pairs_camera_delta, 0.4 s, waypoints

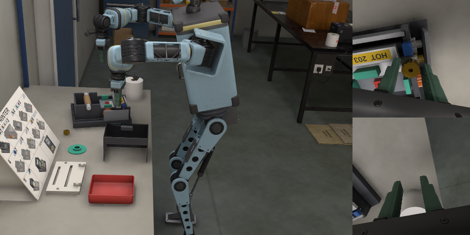R -408 -321 2323, -7 89 44, 0 -44 90, 30. L -281 -75 2046, -7 90 44, -13 43 -90, 36. Base. Camera 959, 7 -90 -44

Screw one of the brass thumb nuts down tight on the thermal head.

R: position x=+0 y=+0 z=+0 | L: rotation rx=+3.4 ry=-49.2 rz=-23.8 | base forward=+0 left=+0 turn_left=+0.0
